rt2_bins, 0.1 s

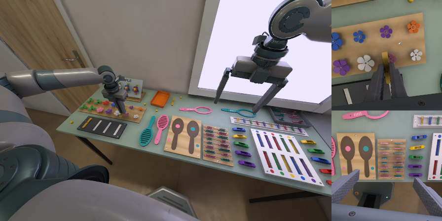R 511 -108 296, 0 0 -100, 0 -100 0, 128. L 475 468 61, 1 0 -100, 12 -99 0, 13. Base. Camera 129 31 595, 63 25 -74, 36 -93 0

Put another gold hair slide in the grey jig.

0 128 128 128 128 128 128 0 114 136 127 128 128 128 235 128 128 128
